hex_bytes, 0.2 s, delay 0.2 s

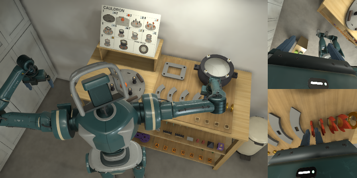R 444 1392 817, -1 100 -1, 96 0 -28, 18. L -552 1066 729, 0 100 0, 99 0 10, 110. Base. Camera 1469, -3 84 55, 100 4 0

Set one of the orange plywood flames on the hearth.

7FD7FD807800800800D6F800800800800800800000800800800
